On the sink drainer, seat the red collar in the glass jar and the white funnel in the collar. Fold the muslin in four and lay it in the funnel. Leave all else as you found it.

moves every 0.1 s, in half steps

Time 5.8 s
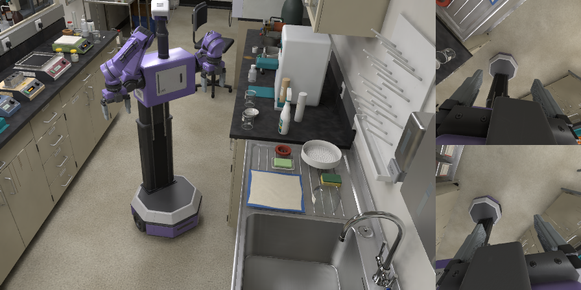C536 R387718603500600500419500441094e410656684 L494699640500600500419500441094e492672721

B500500419
B500500424
B500500429
R502498500 B500500435
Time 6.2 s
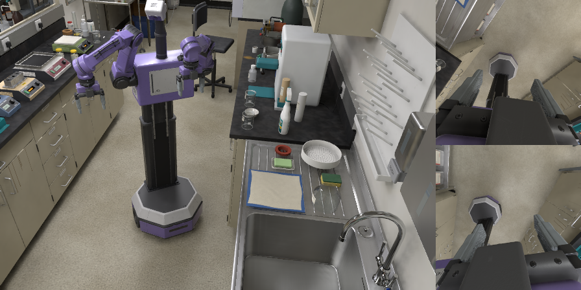C536 R357718612500600500409500459094e396656687 L469699626500600500409500459094e484672706

B500500441
B500500449
R502500500 L502500502 B500500457
L504500502 B500500464
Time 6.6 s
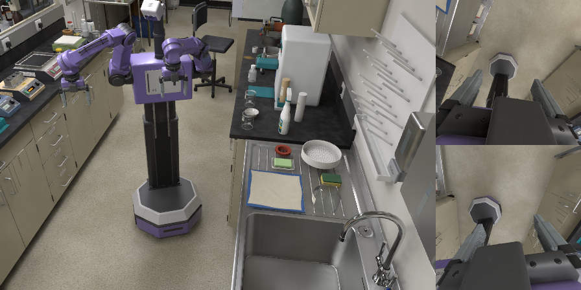C536 R339718622500600500404500472094e387656691 L452700620500600500404500472094e477672696

R504500500 B500500472
B500500481
B500500491
R504498498 L504500500 B502500497
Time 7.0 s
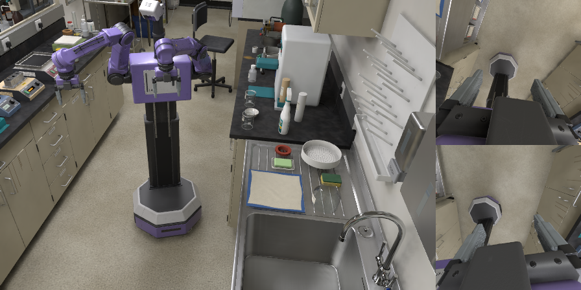C536 R333718626500600500403500477094e383656693 L446699619500600500403500477094e474672693

B507500500
B514500501
B522500501
B530500501
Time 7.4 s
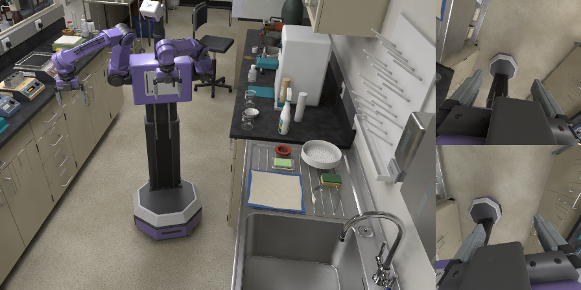C536 R335718620500600500403500477094e385656688 L448699614500600500403500477094e476672688

B537500500
B543500500
B549500500
B555500500
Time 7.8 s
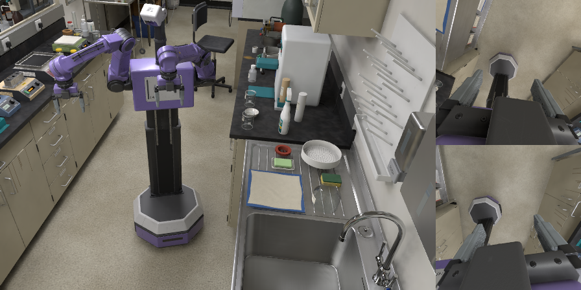C536 R339718602500600500403500477094e389656672 L452699596500600500403500477094e480672672

B561500500
B565500501
B569500501
B572500501
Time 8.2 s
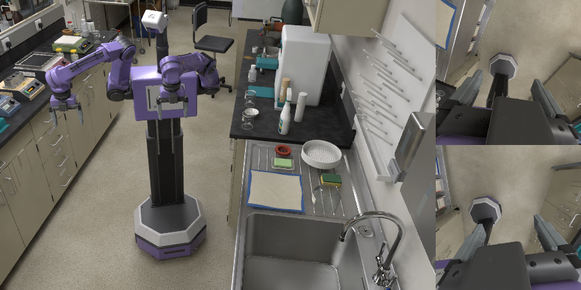C536 R346718576500600500403500477094e395656646 L458699569500600500403500477094e486672647

B575500500
B576500500
B577500500
B578500500
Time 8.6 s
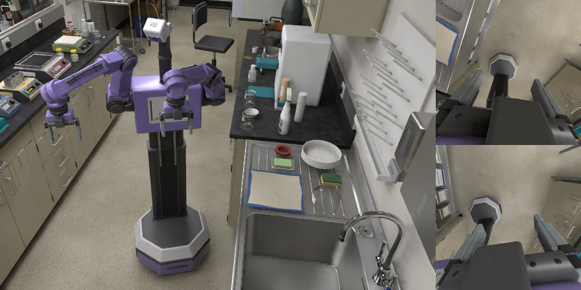C536 R353718545500600500403500477094e402656616 L466699539500600500403500477094e493672617

B577500500
B576500501
B574500501
B571500501
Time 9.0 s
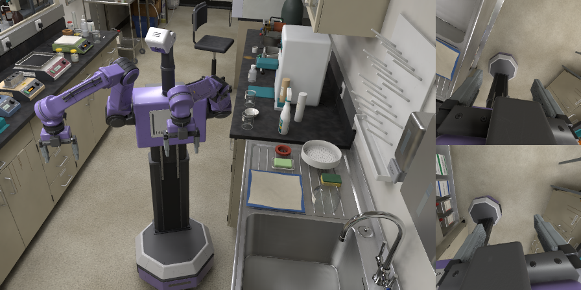C536 R360718515500600500403500476094e409656586 L473700509500600500403500477094e500672587

B567500500
B563500500
B559500500
B553500500
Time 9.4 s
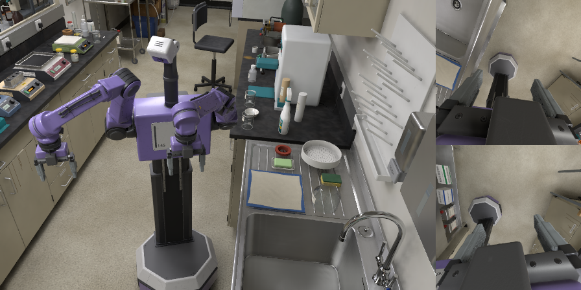C536 R366718490500600500403500476094e415656561 L479700484500600500403500476094e507672562

B547500500
B541500500
B535500500
B527500500
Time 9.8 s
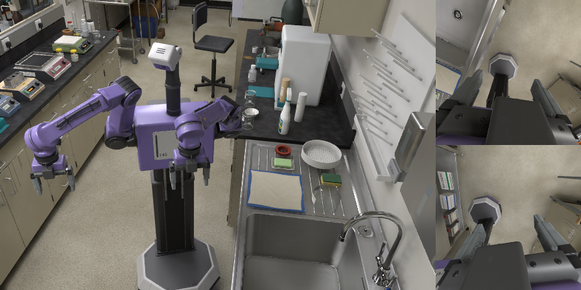C536 R370718475500600500403500476094e420656544 L483700468500600500403500476094e511672545

B519500500
B512500500
B505500501
B501500507
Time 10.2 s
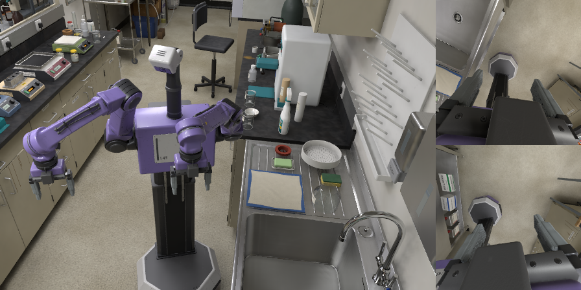C536 R371718470500600500403500476094e421656538 L484700464500600500403500476094e512672539

B499500517
B500500530
R504500498 L506500500 B500500542
R506500496 B500500553
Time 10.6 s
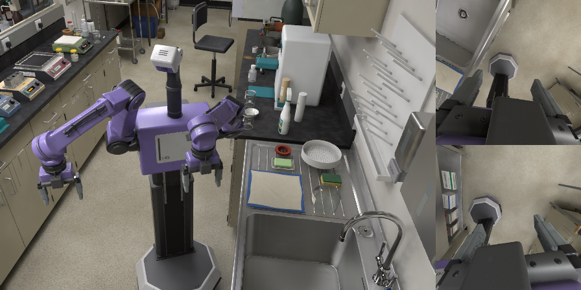C536 R382718464500600500405500468094e425656536 L495699468500600500405500468094e516672544

R506500498 B500500562
B500500570
R502498502 L502498504 B500500576
B500500581
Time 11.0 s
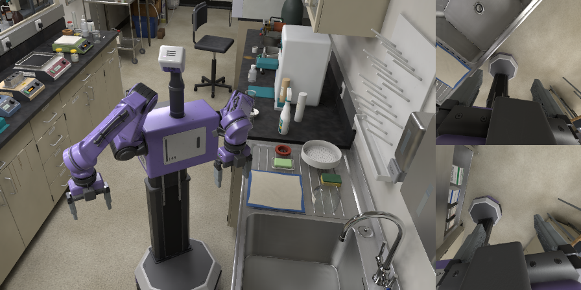C536 R410718452500600500414500449094e437657532 L520699479500600500414500449094e525671556

B500500584
B500500585
R502500502 B500500583
B500500580
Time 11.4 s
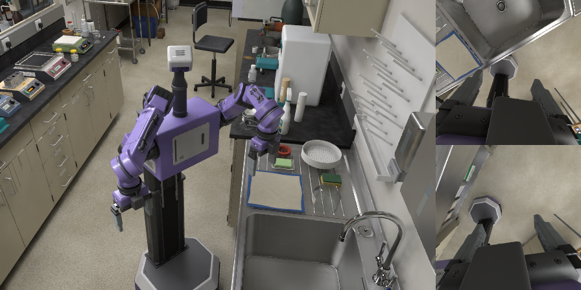C536 R446718445499600500428500430094e452657529 L546700498500600500428500431094e532671574

B500500576
B500500570
B500500561
B500500551
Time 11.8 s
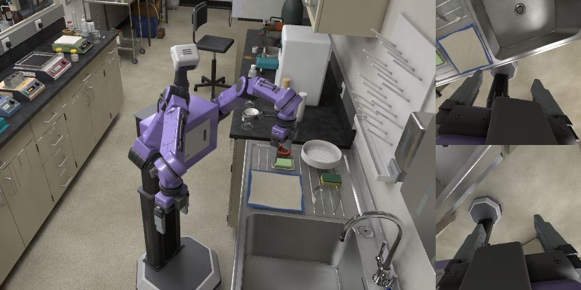C536 R474718447499600500443500418094e465657530 L563699517500600500443500418094e534671590

R496500498 L498500498 B500500541
B500500530
L496500498 B500500518
R494500498 L496500496
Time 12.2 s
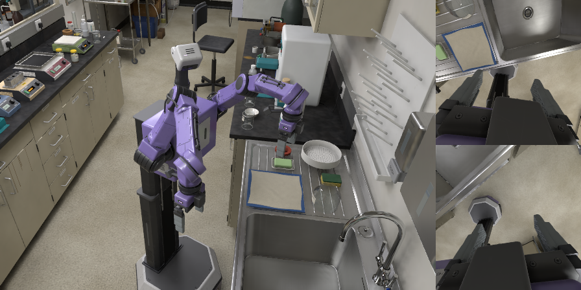C536 R485718448499600500449500414094e471657531 L568699525500600500449500414094e534671597

hold
hold
R500500500
hold
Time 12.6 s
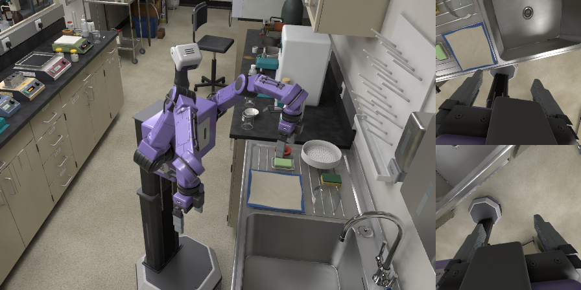C536 R484718448500600500449500414094e471656531 L567700524500600500449500414094e534672597

hold
L505512522500504500500
R498500500 L508524544500510500494
R498500500 L513542579500516500500
